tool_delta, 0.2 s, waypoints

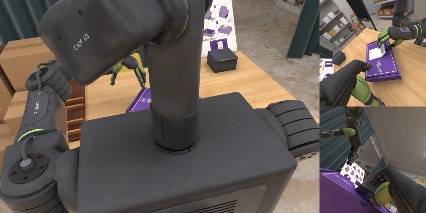R -16 552 660, 33 45 83, 15 -89 42, 22, tips 15 27 124, 21 64 125, 4 64 125, -12 65 122, -28 67 109. L -157 511 756, -11 99 -8, -99 -11 -1, 96, tips 15 12 123, 21 -106 124, 4 -106 126, -12 -107 122, -28 -103 103. Base. Camera 1461, -4 64 76, 100 6 0

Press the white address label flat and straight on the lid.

R500501501500501501501t499500500i499500500m500500500r500500500l500500500 L500500500500500500500t500500500i500500500m500500500r500500500l500499499 B500500500
